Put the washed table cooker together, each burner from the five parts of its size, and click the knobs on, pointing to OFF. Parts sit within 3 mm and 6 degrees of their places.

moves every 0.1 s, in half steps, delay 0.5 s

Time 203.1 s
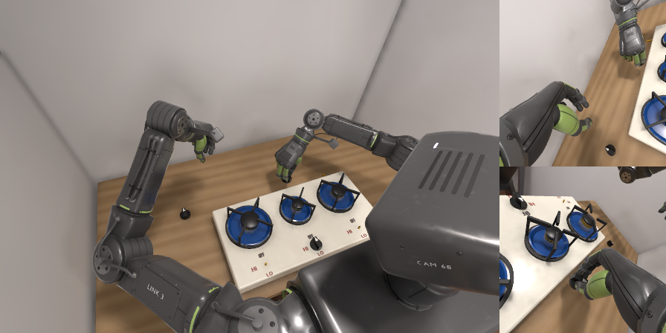C548 R536673394500600499425500434007t515536624i524558625m507559625r490543556l478542551e620628381 L469628376501600500469501405020t515471625i524436625m506435625r490460566l479461560e440626300

hold
hold
hold
hold
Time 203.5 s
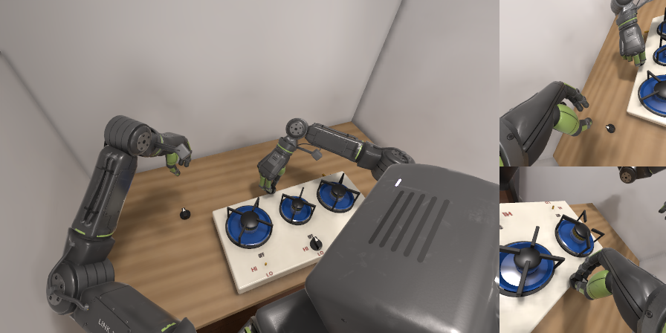C548 R522673382501600499425500434007t515536624i524558625m507559625r490543556l478542551e605628368 L455628364501600501469501405020t515471625i524436625m506435625r490460566l479461560e425626288

hold
hold
hold
hold
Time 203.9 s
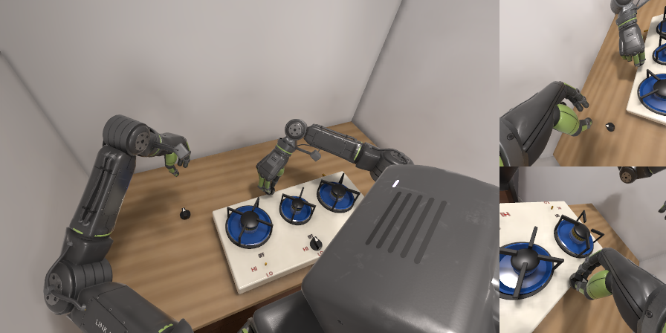C548 R522674383500600499425499434007t515536624i524558625m507559625r490543556l478542551e603628366 L455628364501600500469500405020t515471625i524436625m506435625r490460566l479461560e423626287

hold
R503480497
R505460497500502500500
R513440493500504500500
